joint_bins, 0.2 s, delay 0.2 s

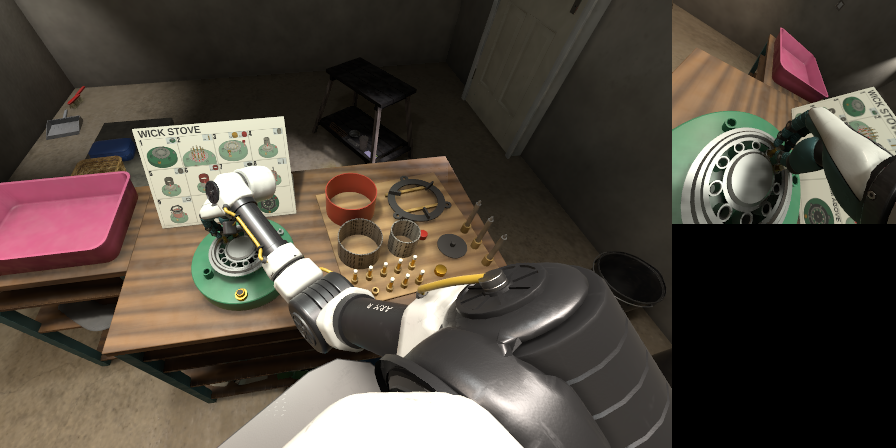R joints 32 -4 71 22 -69 -42, 607 -120 134, 9 4 -100, 75 65 9, 0, tips 14 39 124, 24 55 125, 6 50 125, -10 43 56, -22 42 51. Torso joints 459. Base. Head -39 52. Camera 51 -50 775, 48 -39 -79, -62 -78 0

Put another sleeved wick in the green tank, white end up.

128 128 125 129 131 127 0 128 128 128 128 128 128 128 128 128 128 128 128 128 128 128 128 128 128 128 128 128
